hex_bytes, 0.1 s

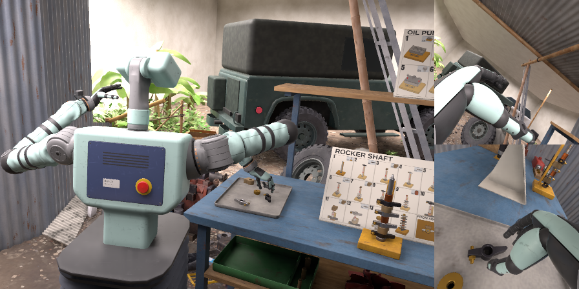R 240 576 1457, 23 92 31, 80 0 -61, 29, tips 12 11 105, 13 67 106, 5 37 62. L -411 203 1545, 99 -15 7, 12 37 -92, 81, tips 13 10 103, 18 -89 104, 3 -89 105. Base. Camera 633, 1 26 97, 100 -5 0

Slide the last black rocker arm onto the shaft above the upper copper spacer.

809810892800800800BB3800800800800800800800800800800800800800800800000800800800800800800800800800800800800
